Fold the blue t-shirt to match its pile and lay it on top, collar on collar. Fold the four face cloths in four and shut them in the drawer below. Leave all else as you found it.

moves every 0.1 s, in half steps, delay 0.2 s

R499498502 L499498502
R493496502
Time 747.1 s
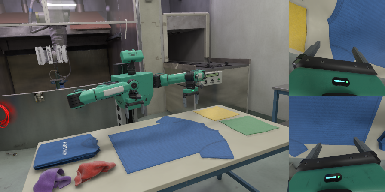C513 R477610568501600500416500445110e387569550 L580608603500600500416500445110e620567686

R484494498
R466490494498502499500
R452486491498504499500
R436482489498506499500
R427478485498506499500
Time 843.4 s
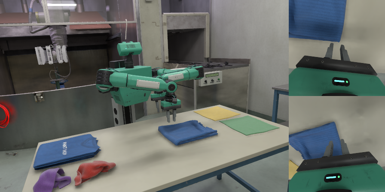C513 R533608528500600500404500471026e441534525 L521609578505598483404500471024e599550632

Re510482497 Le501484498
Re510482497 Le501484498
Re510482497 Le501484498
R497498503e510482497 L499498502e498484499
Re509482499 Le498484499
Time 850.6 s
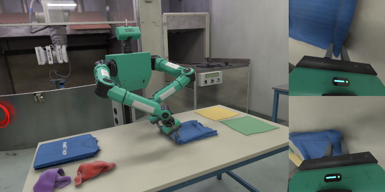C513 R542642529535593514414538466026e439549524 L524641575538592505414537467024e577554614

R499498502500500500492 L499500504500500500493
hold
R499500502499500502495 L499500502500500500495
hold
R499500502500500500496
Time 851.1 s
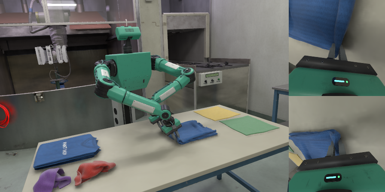C513 R542641529535593514414538466010e439549524 L524641575538592505414538467010e577554614

hold
L499500502499500502496
hold
hold
L499500502
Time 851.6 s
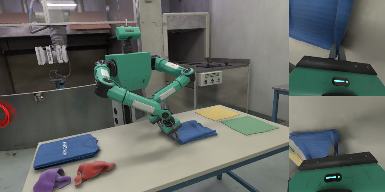C513 R542641529535592514414538466009e439549524 L524641575538592505414538467008e577554614

R497494501 L499494502500500500497
R497484501497500501500 L499484502e504486500
R499470502497500503500 L499470502499500502500e510478502
R499456502499500504497 L501456503499500504500e512474502
R501444503 L503446503
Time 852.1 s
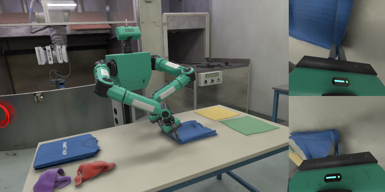C513 R542638529534593513414537466008e439547523 L524638575538593505413537467008e578551614

R501438503499500504500 L503438503499500504500
R503434503 L501434503
R505434504499500504500 L503436503499500504500
R505436504498500506500e511458500 L505436504498500506500
R509436505497500507500 L509436505497498507500
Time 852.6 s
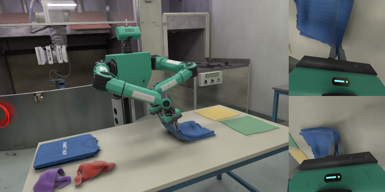C513 R543622529532594513412534466008e437537522 L525622575534594504412534466008e583542616

R512436507497500507500 L512438507497498507500e528464521
R513436505497500507500 L514438508498500506500e526460521
R515436506497500507500 L514438508498500506500
R516438508497500507500 L516438508497500507500
R518438509495500507500 L518438509497500507500
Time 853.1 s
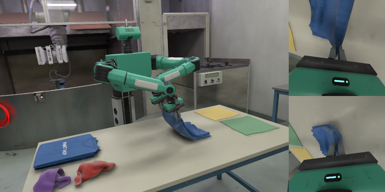C513 R546605531525596510410527465008e442526523 L528605577528596502410527465008e590532621

R518438509495500507500 L517440511497500507500
R518438509497500507500 L516438508497500507500
R516438508497500507500 L516438508497500507500
R515438510496500509500 L515438510497500507500
R515438510496500509500e534464517 L515440510497500507500e523470534
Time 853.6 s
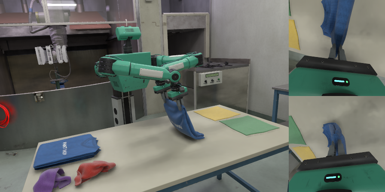C513 R551589533519598508409521464008e448517525 L533589578521598499409520465008e598525630

R517438511497500507500e535462520 L517440511497500507500
R517438511497500507500e533470519 L517438511497500507500
R517440511495500509500e537476520 L517440513497498507500
R517440511495500509500e538474523 L517440513497498507500
R517440513496500509500e537468527 L518440513497500507497
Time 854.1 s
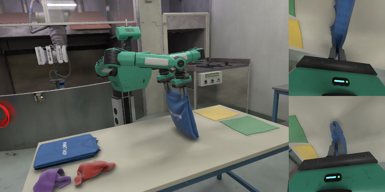C513 R556572535511599505407512464008e456508530 L537573581514599496408512464008e603517639

R517438513496500509500e537472527 L518440513497500507500
R517440513496500509500e539478527 L518440515496500509500
R517442513497500507500e538476529 L516440515496500509500
R517448513495500507500 L515448512499500508500
R513454511496498505500 L513456511498500506500
